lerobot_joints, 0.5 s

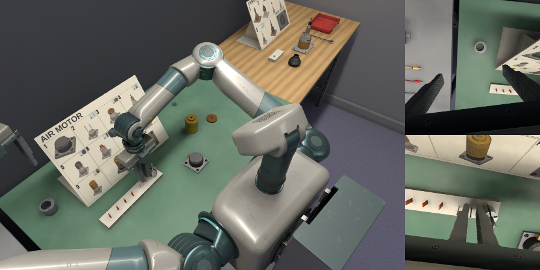R joints 109 0 -102 100 -71 76 -94, 469 123 909, -3 -1 -100, 17 -99 1, 16. L joints 135 56 -116 87 -67 104 -128, 569 454 1123, 0 0 -100, 40 -92 0, 128. Torso joints 595. Camera -106 389 1802, 48 -47 -74, -69 -72 1
{"right_j1.pos": 109.3, "right_j2.pos": -0.2, "right_j3.pos": -101.8, "right_j4.pos": 100.3, "right_j5.pos": -71.0, "right_j6.pos": 75.8, "right_j7.pos": -94.0, "right_grip.pos": 12, "left_j1.pos": 135.5, "left_j2.pos": 56.0, "left_j3.pos": -115.7, "left_j4.pos": 86.9, "left_j5.pos": -66.6, "left_j6.pos": 104.3, "left_j7.pos": -128.4, "left_grip.pos": 100, "t1.pos": 594.7}

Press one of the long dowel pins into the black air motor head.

{"right_j1.pos": 109.2, "right_j2.pos": -0.1, "right_j3.pos": -101.8, "right_j4.pos": 100.5, "right_j5.pos": -71.2, "right_j6.pos": 75.7, "right_j7.pos": -93.8, "right_grip.pos": 0, "left_j1.pos": 135.5, "left_j2.pos": 56.0, "left_j3.pos": -115.7, "left_j4.pos": 86.9, "left_j5.pos": -66.6, "left_j6.pos": 104.3, "left_j7.pos": -128.4, "left_grip.pos": 100, "t1.pos": 594.7}
